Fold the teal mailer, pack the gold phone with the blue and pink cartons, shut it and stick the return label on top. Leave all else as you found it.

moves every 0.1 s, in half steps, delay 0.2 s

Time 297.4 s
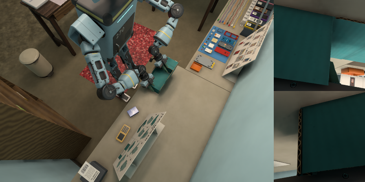C566 R528776374552575459558504582014e448713342 L557776419556572459560498580014e565695492

R504512499498504491500
R504504499499504493500
R503500497499502496500e501498501
R503496497499502496500e501494499
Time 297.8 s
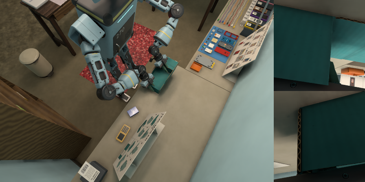C566 R528775374553575461558501581014e447713342 L557776418556572460560498580014e565695492

R503496497
R500500500499502496500
hold
R499504501500500500500
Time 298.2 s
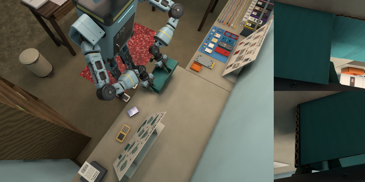C566 R529774374554575461559500581026e448712342 L557776418556572459560498580014e565695492

hold
hold
R500506500500500500474 L499504501500500500536
R500510500497500500500 L497500503
R500514500 L487484512500500503500e506486503
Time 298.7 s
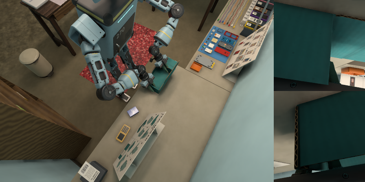C566 R528774374554574461559500581026e447712342 L557776418556572459560498580014e565695492

R500518500497500503500 L479462522502500509500
R499522499 L491440535512500522500
R499524499498502504500 L512432549522500534500e536416557
L536456567529500547500e533418584
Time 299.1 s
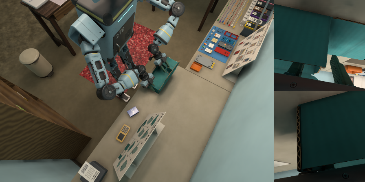C566 R529774374555574460558501581010e448712342 L554770422553575460560500580050e568688496

L553490582531500555500e522462610
L562522587529500552500e509504608
L564546585525502542500
L544538554516502526500
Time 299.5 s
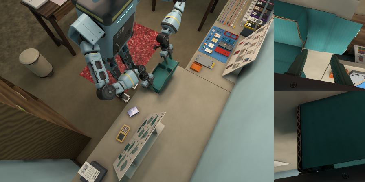C566 R529775374554574460558501581009e448712342 L562763437523595478560504580050e573679517

L517514519
L504502502
hold
hold
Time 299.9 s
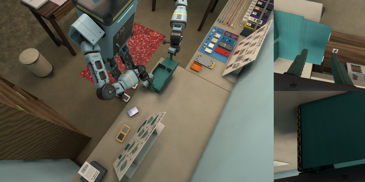C566 R529775374554574460558501581009e448712342 L569769447507599486560507580050e573680522

hold
hold
L504500499
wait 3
L504522499499498501500
L506544497496498504500
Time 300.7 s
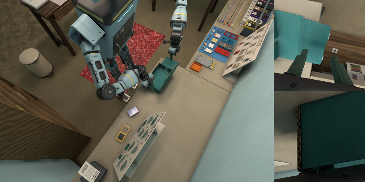C566 R529775374554574460558501581009e448712342 L569769447508599487560506580050e573680522

L502550496494498505500
L500542494494500505500
L499530493496500504500
L496518490
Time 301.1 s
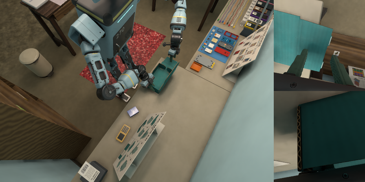C566 R529775374554574460558501581009e448712342 L569778446505598483558511581050e572686522

L491508484
L488502481e501498480
L492494485501500499500
L496486490
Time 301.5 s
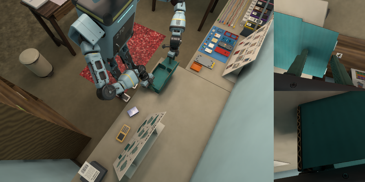C566 R529775374554574460558501581009e448712342 L568780444504598482558512581051e572687519

L496478490501500499500
L495472488503502497500
L491468484503502497500
L488464478503502497500
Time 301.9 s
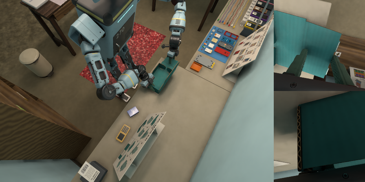C566 R529775374554574460558501581009e448712342 L567776443507599485558508581052e572685518

L484464474
L480466469
L476472465499500501500
L478478466
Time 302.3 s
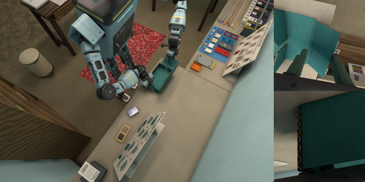C566 R529775374554574460558501581009e448712342 L564768439508599487558505581051e573681514

L497492494e501490499
L523506528e503492530
L535522544
L533534543
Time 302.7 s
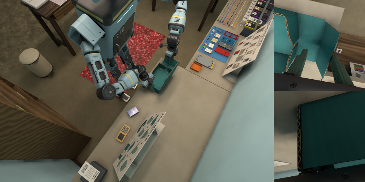C566 R529775374554574460558501581009e448712342 L564766439508599487558506581050e573679514

L523546525
L508550506
L492532485
L482506471
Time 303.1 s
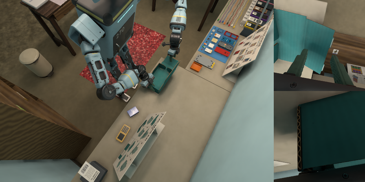C566 R529775374554574460558501581009e448712342 L568774445508599487558506581050e572684519

L478486464504500496500e499492455
L472482460509502495500
R500524500 L476490465504502496500
L483504475
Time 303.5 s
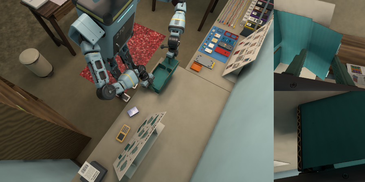C566 R529775374554574460558501581009e448712342 L565772441512599492558499582055e572683511

hold
hold
hold
hold
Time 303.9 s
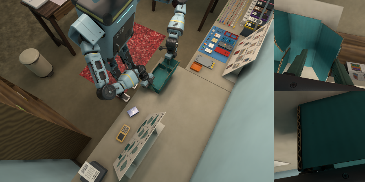C566 R529775374554574460558501581009e448712342 L563772438512599492558499581051e572683508

L499502496500500503460
L500502497501500501460
L500502497500502500460
L500502497499502501467
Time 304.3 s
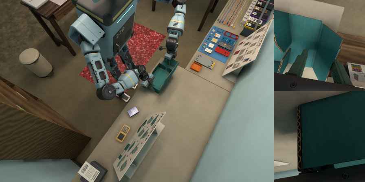C566 R529775374554574460558501581009e448712342 L563772438512599492558499581033e572683508

L500502497
hold
hold
hold
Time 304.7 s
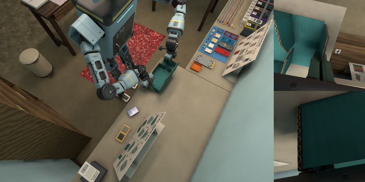C566 R529775374554574460558501581009e448712342 L562772436511599490559501581003e572684508

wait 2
L504500504506500497500
L504492504507500496500
L503484503510500493500
L501478499512500492500
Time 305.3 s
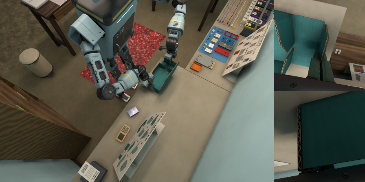C566 R529775374554574460558501581009e448712342 L562772436511599491559501581003e572683508

L497472494513500491500
L495468491515500489500
L492468488515500489500
L490468483513500491500
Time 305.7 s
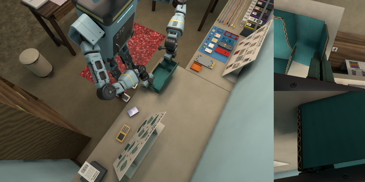C566 R529775374554574460558501581009e448712342 L561766435516599498558492581003e571680502

L485468478513500491500e490476447
L483474475513500491500e484478441
L480478472513500491500
L477482469513500491500
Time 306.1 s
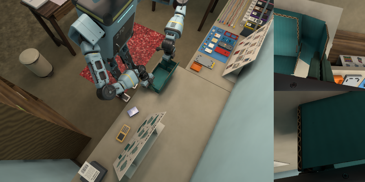C566 R529775374555574460558500581010e448712342 L558760431523597508557480580002e569676491

L476486468513500491500
L476490465512500492500
L479494471510502493500
L488498484
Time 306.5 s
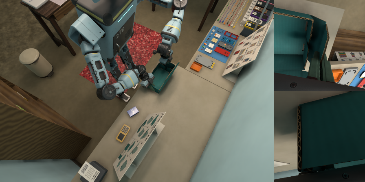C566 R529775374555574460558501581010e448712342 L554757424530594518555468577002e564675478

L495500494501500499500
L499500499
hold
L499498499499502501540
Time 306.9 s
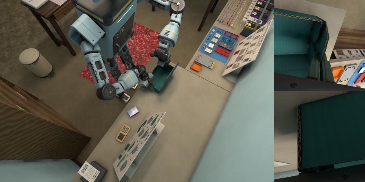C566 R529775374555574460558501582010e448712342 L552756422532592521554464576002e561675474

L499498499499502501540
L499500499500500500540
L503502497500500500527
L503502497500500500500
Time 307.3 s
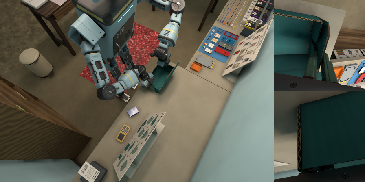C566 R529775374554574460558501581009e448712342 L551756422532593521555464576025e561675475

hold
L507496505493500504500e510484517
L520476522475500520500e543466580
L533454540457500533500e564466647
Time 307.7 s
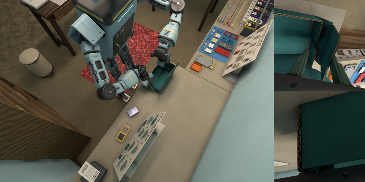C566 R529775374554574460558501581009e448712342 L551756421532593520555465576045e562674476

L548464559453500537500e558490683
L557488572459500538500e535510684
L560514575464502538500
L559530568466502537500
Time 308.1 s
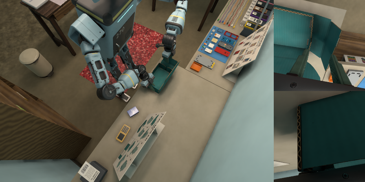C566 R529775374554574460558501581009e448712342 L559748432510599491559501581045e573671511

L535558538461502538500
L507580502458504540500
L479570462462504535500
L459542434468502527500e488562478
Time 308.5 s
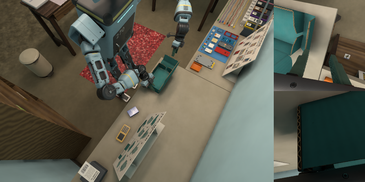C566 R529775374554574460558501581009e448712342 L568757443482592464554540574045e571684534

L454524434476502519500e493544469
L462518446482500513500
L469516457
L474506462500498497500
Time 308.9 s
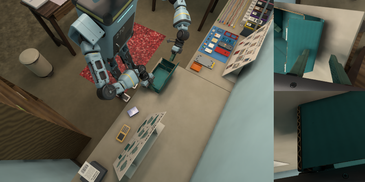C566 R529775374554574460558501581009e448712342 L561765431466577446545564562045e568695530

L479500465506496489500
L482494465511496485500
L485492468515494478500
L487496468517490471500
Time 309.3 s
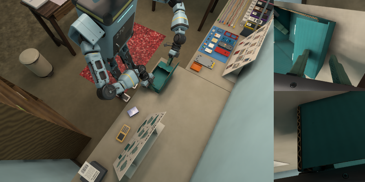C566 R529775374554574460558501581009e448712342 L555766424469577444545563563045e570693523

L496500474516490467500
L504506483516490464500
L508508488513488464500
L510510488510490464500e495502459
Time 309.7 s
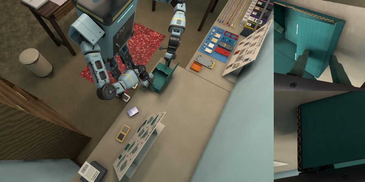C566 R529775374554574460558501581009e448712342 L553765418490588453553545572045e572686512

L512512489506490462500e492508456
L513514491506492459500
L512518492506494459500
L512518492505494458500
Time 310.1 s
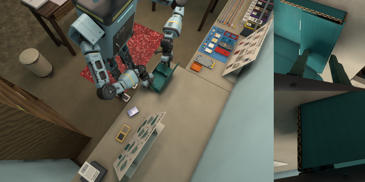C566 R529775374554574460558501581009e448712342 L554766416519589459557525578045e570688503

L514522498503496459500
L515526502500498462500
L513530505500498476500
L510530505e492516491
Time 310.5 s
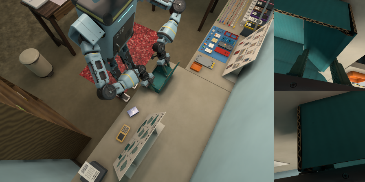C566 R529775374554574460558501581009e448712342 L557770415546580462559504581045e566694495

L506522503501500499500
hold
hold
hold
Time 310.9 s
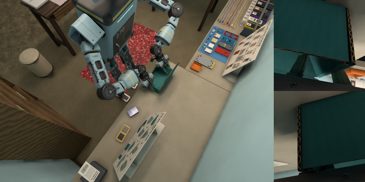C566 R529775374554574460558501581009e448712342 L558774416552576462559500581045e565696494

L503504503500500500460
L504502504500500500460
L507500505503500500460
R496524496 L510498505
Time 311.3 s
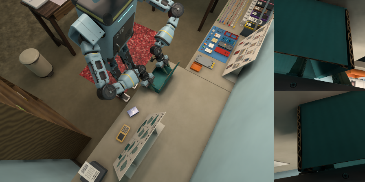C566 R529775374554574460558501581009e448712342 L558775416552576462559501581033e565696494

L508500506501498499500
L507504505502500496500
L504504502502500496500
L501506499
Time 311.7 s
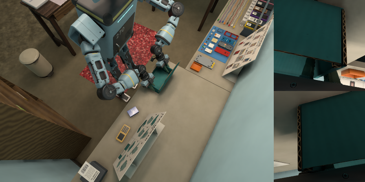C566 R529775374554574460558501581009e448712342 L559774418552576461558502581011e566696496

L501508499500500497500
hold
hold
L500514497497500497507
L502520496497500494500
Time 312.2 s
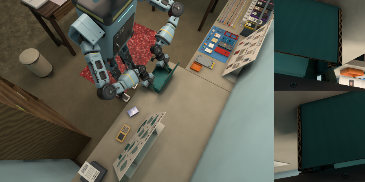C566 R529775374554574460558501581009e448712342 L559774418553576462558500581009e566696495

L502526496499502493507
L502526496500502494500
L502528496500500494500
L502530496499500493500
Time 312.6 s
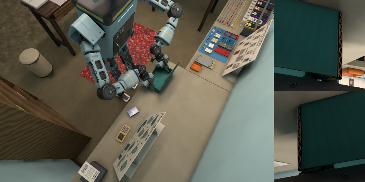C566 R529775374554574460558501581009e448712342 L559776418555574461558499581010e565698495

L502530496
hold
hold
hold
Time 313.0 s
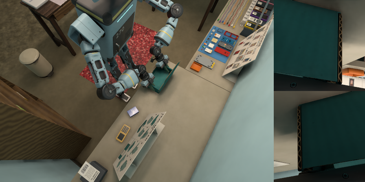C566 R529775374554574460558501581009e448712342 L559776418555574461559499581010e565698495

hold
R496524496497502503540 L502528496498500491540
R496524496497502503540
R496522496499502501540
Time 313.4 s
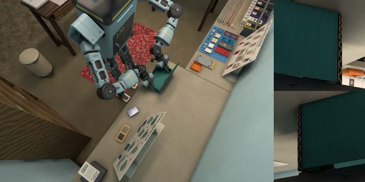C566 R529775374554574460558501581009e448712342 L559776418555574462559499581011e565698495

R497518494497502500540
R499518496496502498540
R499516496496500498527
hold
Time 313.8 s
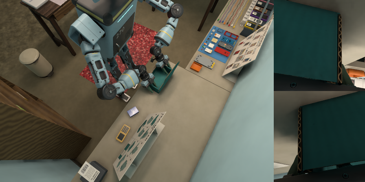C566 R529775374552576460559502581060e449712343 L559777418554575462559498581050e565698495

hold
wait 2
L504524496
R503504494497500494500 L503508497495498494500e495506494
R505486493499500490500 L503486497494498497500e504492502
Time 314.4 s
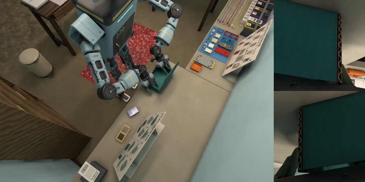C566 R529775374552576460559502581080e449712342 L559777418555574462559498581050e565698495

R494462500502500496500 L494460505499498501500e511476509
R480440510507500507500 L482438516504498507500e515458513
R467428508515500519500 L483426532513498518500e520438525
R458426492523498531500 L494424544523498531500e525424539
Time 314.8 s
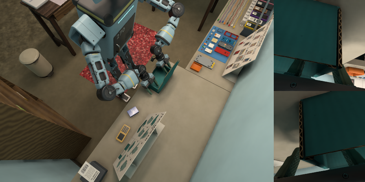C566 R528769374553576462559500581080e447709340 L558770418553576462559500581050e568692496

R448448455515480532500 L517420557523502546500e529422582
R439480418503456527500 L536416573518504559500e521456630
R433500399497444524500 L544410581514504563500e505500642
R430502393498442521500 L547406584511506563500e491524621
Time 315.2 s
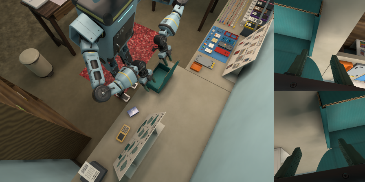C566 R518756368540588475549503587080e435694331 L559752429530592474559504581050e573678514

R433502396498444521500 L534430561508506550500e489524572
R437502401496446520500 L516470526503504524500
R438502402498446518500
R438502405498448518500
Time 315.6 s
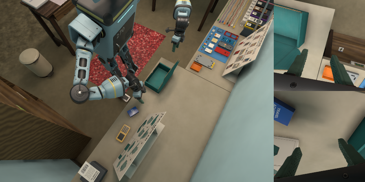C566 R504755346534593488508510599080e413681328 L568735444493598480557520580050e571681531

R439500406496448520500
R438500405496448520500
R437500404496446520500e481484503
R433500396496442520500e493486501
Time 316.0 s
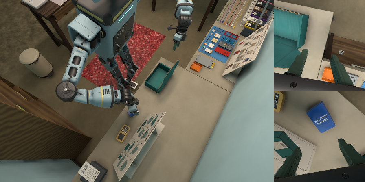C566 R490755325524597497468511594080e404676329 L568735444493598480557521579050e571681531

R429500389496440520500
R426500386495438521500
R426500386496438522500
R443500411496452517500
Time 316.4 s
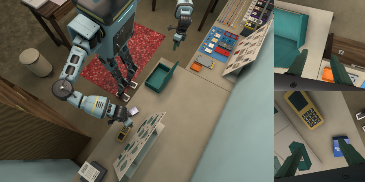C566 R475754301510599501431506572080e403675329 L568735444493598480557521579050e571681531

R472500458497476508500
hold
hold
hold
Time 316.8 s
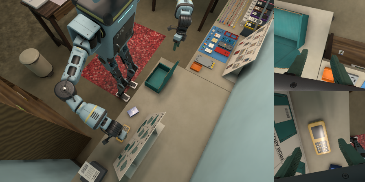C566 R466754286501600501413500550080e405675329 L568735444492598480557521579050e571681531

hold
hold
L496502501
hold
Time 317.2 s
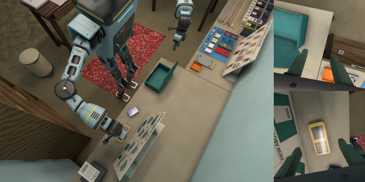C566 R466754286501600500413501550080e405675329 L568735444492598480557521579050e571681531

hold
hold
R511542512501500501500
R520580522
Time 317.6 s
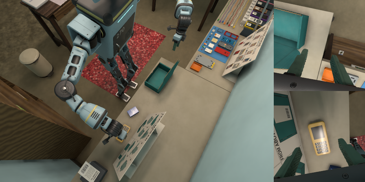C566 R466754286500600500413501550080e406675329 L567735444492598480557521579050e571682531

R520588522
R513576515e530522497
R504566510 L500500500
R501554504
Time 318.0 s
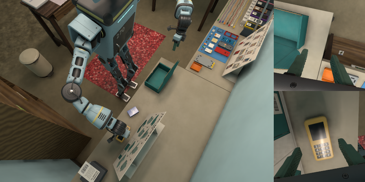C566 R470771290500600501413499550080e412681328 L567735444492598480557521579050e571682531

R500532500
hold
R500500500
hold
